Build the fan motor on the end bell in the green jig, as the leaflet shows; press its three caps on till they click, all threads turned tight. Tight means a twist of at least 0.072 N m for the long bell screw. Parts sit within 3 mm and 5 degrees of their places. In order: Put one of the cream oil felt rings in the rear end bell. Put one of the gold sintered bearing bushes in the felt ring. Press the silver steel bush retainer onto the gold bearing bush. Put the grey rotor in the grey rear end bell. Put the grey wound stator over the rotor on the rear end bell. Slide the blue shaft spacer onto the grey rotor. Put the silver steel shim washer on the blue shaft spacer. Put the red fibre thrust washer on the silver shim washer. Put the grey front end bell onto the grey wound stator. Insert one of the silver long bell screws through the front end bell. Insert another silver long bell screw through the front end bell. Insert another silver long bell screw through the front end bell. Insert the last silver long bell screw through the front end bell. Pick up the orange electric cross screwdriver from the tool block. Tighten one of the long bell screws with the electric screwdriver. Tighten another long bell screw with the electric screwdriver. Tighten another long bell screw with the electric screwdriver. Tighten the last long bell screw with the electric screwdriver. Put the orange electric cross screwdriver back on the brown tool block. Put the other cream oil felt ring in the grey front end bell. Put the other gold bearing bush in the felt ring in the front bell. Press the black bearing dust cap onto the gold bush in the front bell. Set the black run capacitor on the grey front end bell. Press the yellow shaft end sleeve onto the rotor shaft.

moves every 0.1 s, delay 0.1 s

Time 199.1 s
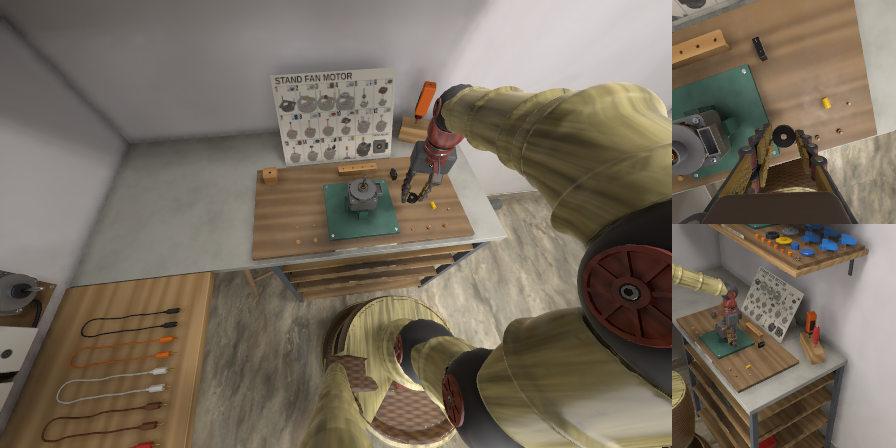C561 R561634354501600500599499487036e554526256

R461464508
R461470508
R466476506
R472480505
R475483504
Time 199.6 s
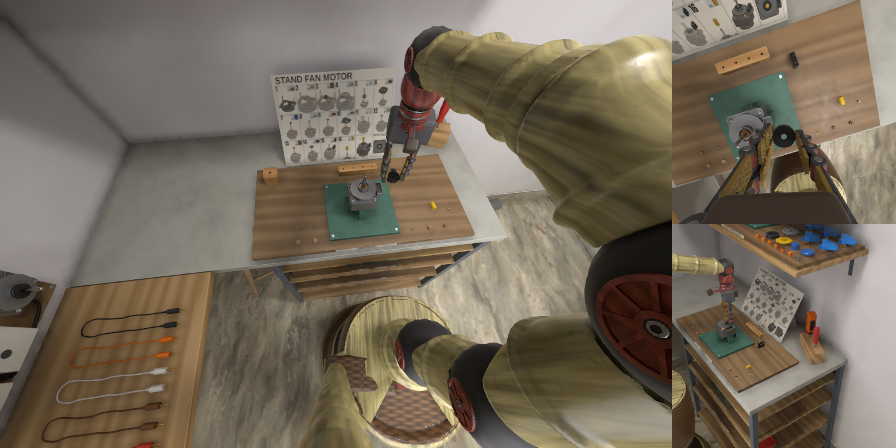C561 R544617358501600500599499487036e553525255

R475485504
R474485505
R475487504
R481495503
R488503502
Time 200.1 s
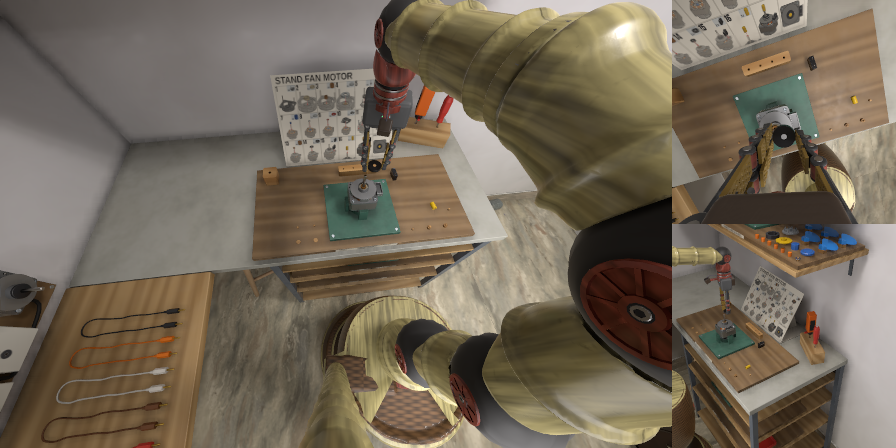C561 R530609360501600499599499487035e552525259

R495503500
R499500499
hold
hold
hold
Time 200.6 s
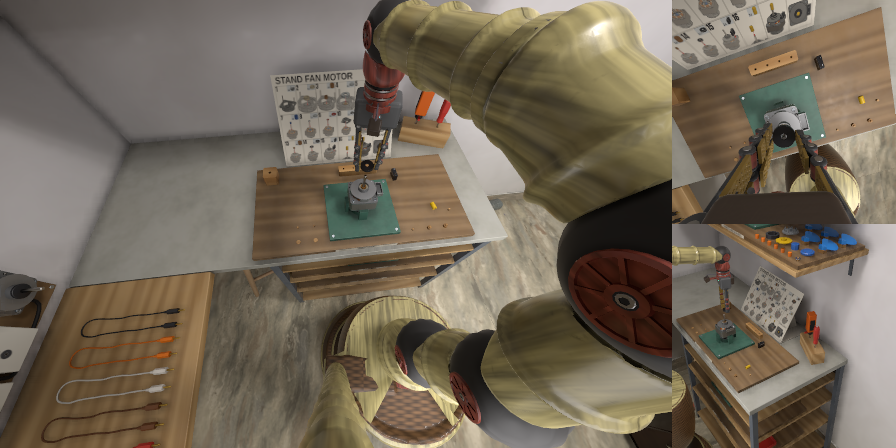C561 R525610361500600499599499487035e551525260

R500502495
R500506491
R500508490
R500508492
R500507496
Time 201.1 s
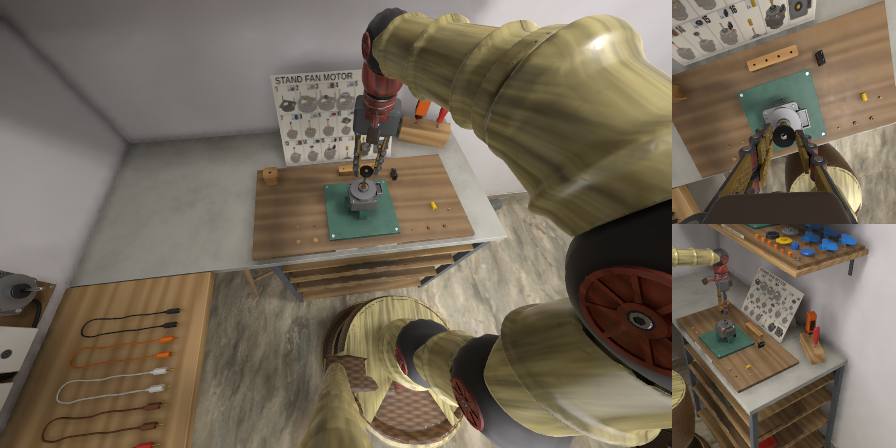C561 R525612358501600499599499487035e552525258

R500506498
R501507498
R501510498
R502517499
R502523499
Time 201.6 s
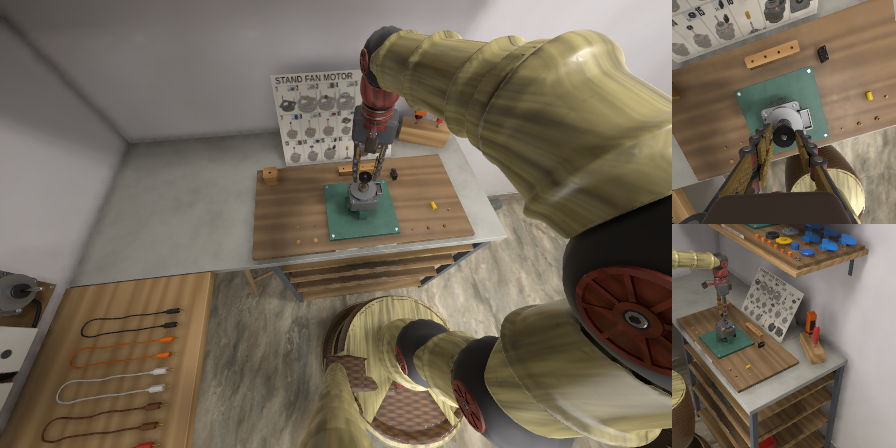C561 R525617358500600499599499487035e552525258

R501520499
R501512499
R501506499
R501505499
R501503499
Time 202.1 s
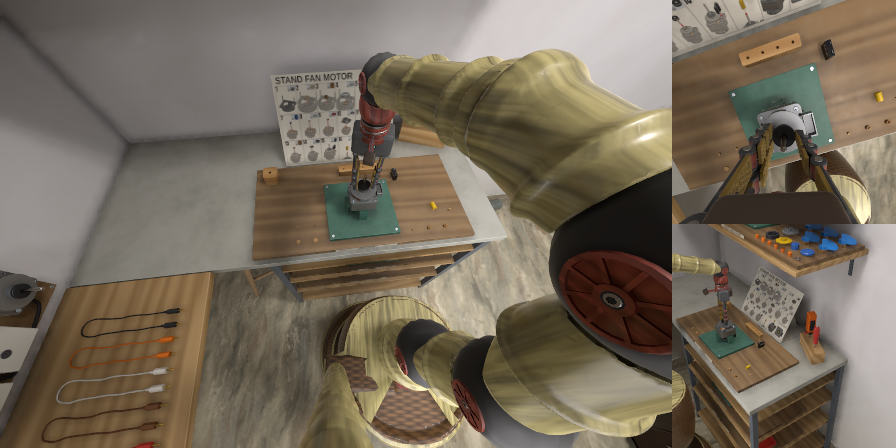C561 R525626358500600499599500487035e551526260

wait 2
R501501499
R501503499
R501505499
R501506499
hold
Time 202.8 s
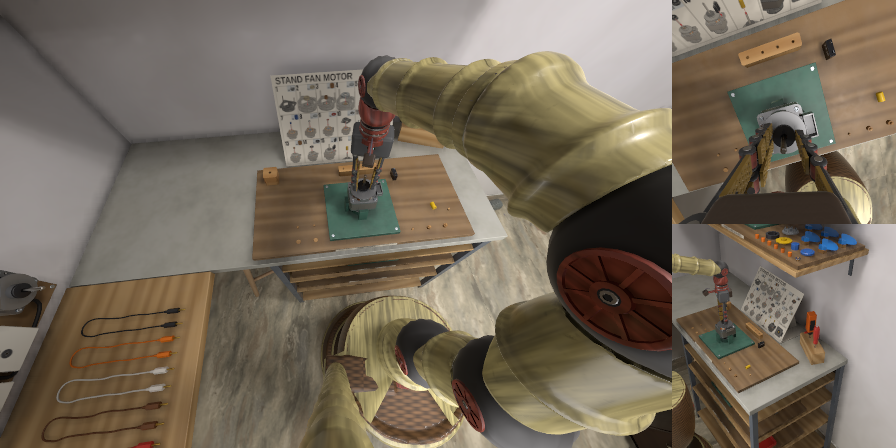C561 R525627358500600500599500487035e551526261

hold
hold
R501503500
R501501500
R501498500
R501496500
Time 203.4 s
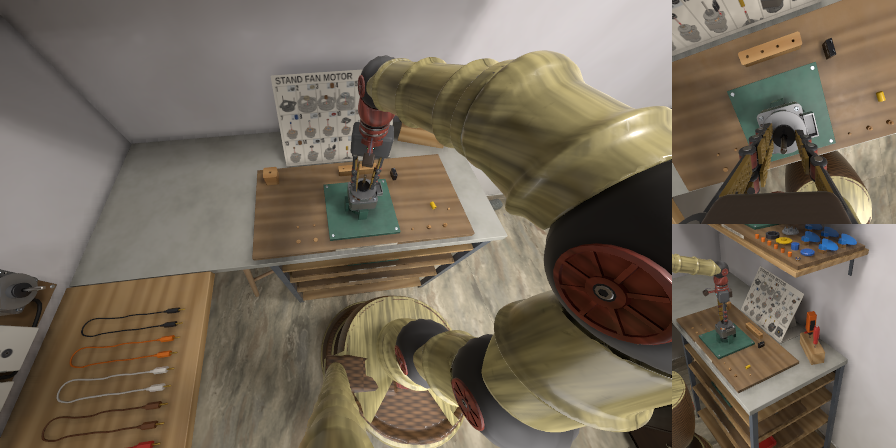C561 R525627358500600499599499487035e551526262

hold
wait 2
R501497500
R501498500501500500510
R501498500501500500509
hold
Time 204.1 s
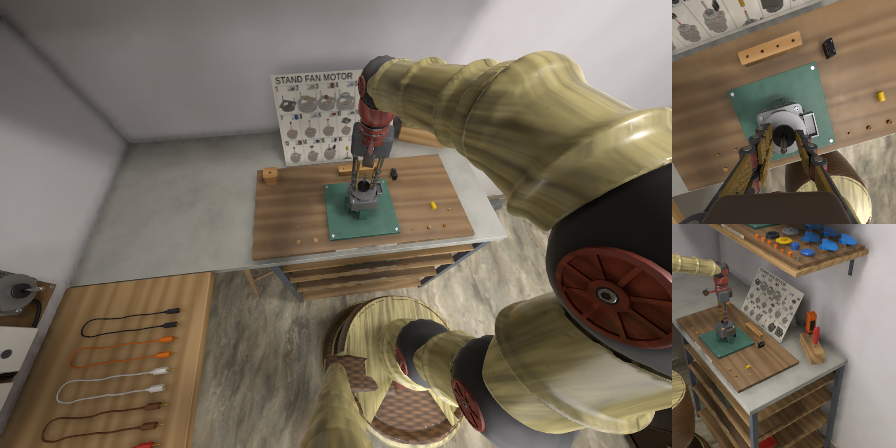C561 R525627358500600499599499487035e551526261

hold
hold
hold
R501498498
hold
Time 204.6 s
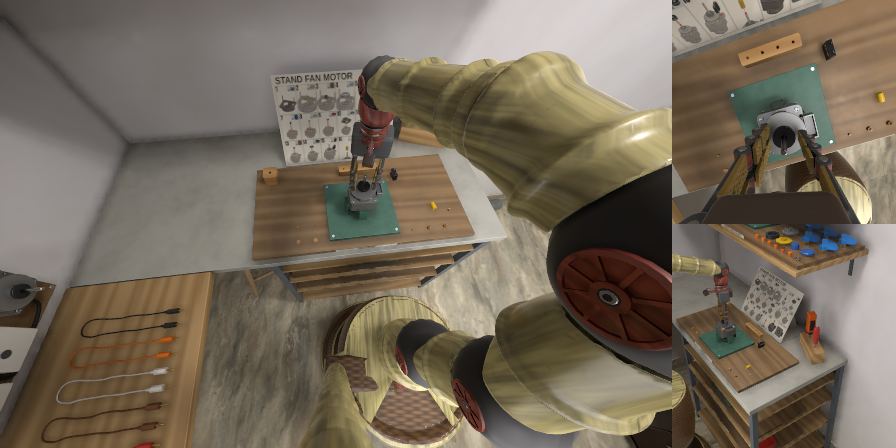C561 R525627358500600500599499487045e551526261

hold
hold
R501489499
R501478499500499500500
R501465502500496500500
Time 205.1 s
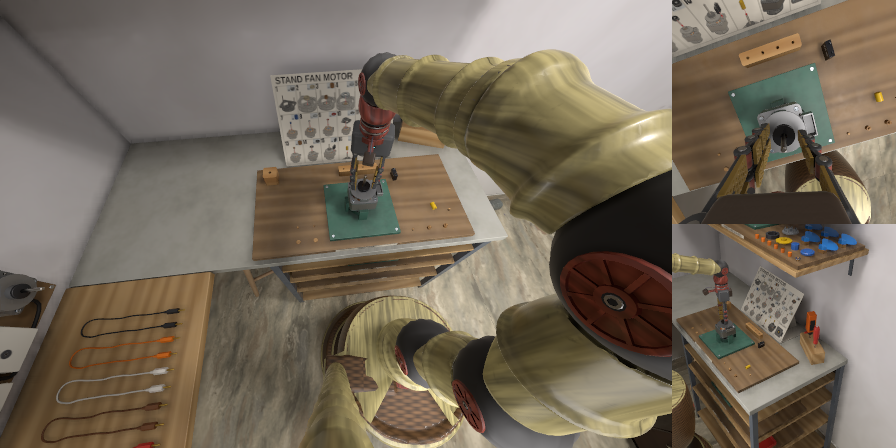C561 R525624358501600500599499487045e551526260

R500459507500495500482
R500464520500495500500
R502477532500495500500
R514495541499495500500
R528507543500495500500
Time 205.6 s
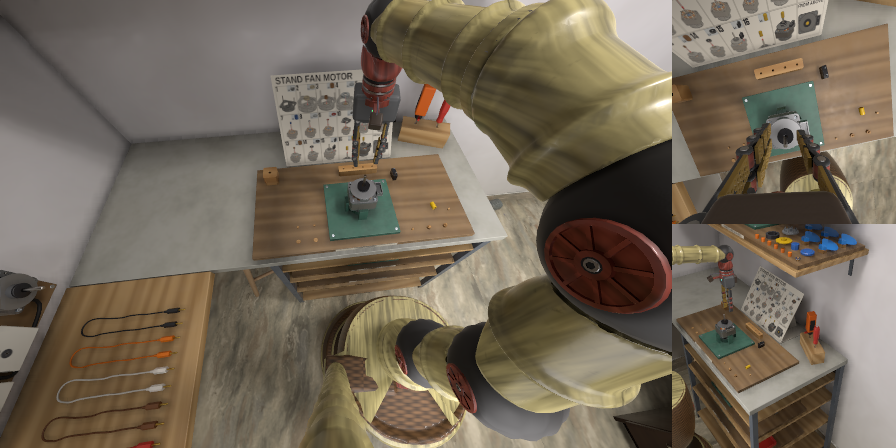C561 R525609366501600500600499495041e550525265

R540512538500494500500
R546512533501494500500
R547515529501494500500
R546521527501494500500
R539533523501494499500
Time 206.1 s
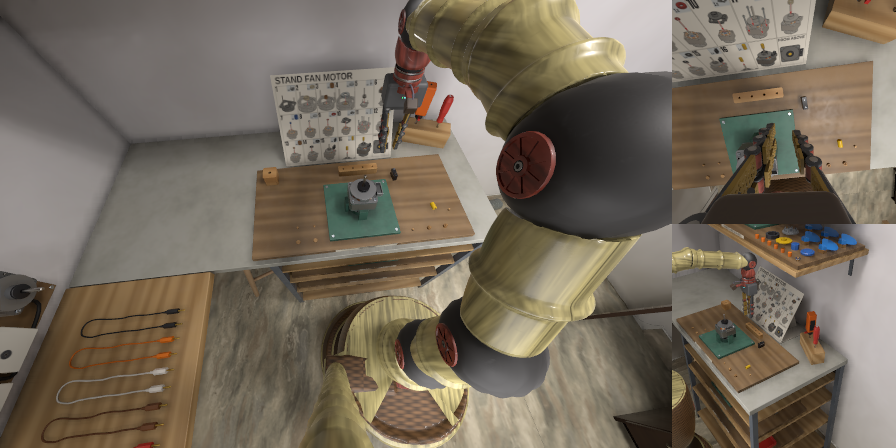C561 R545616386499600498600501506027e552529281

R532543517501494499500
R521551510501494499500
R513551506501494499500
R507543502501495499500
R503529500
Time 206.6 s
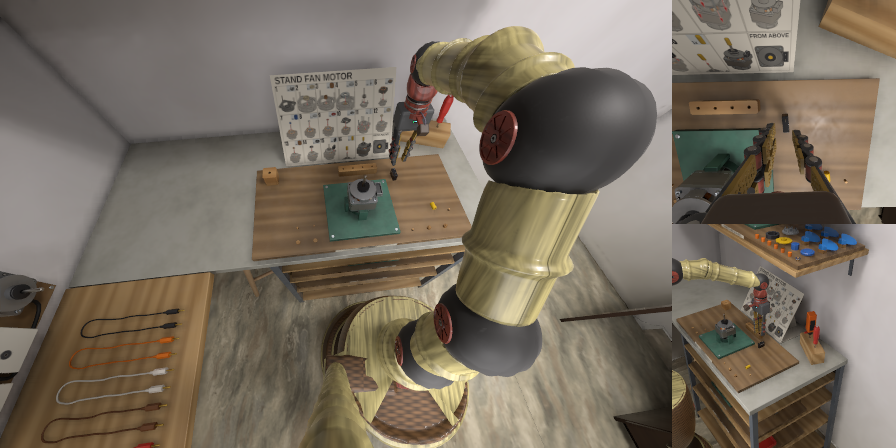C561 R557640393500600498599500517027e555534293

R501514498501499500500
hold
R501499499
hold
hold
R501504499500499500500
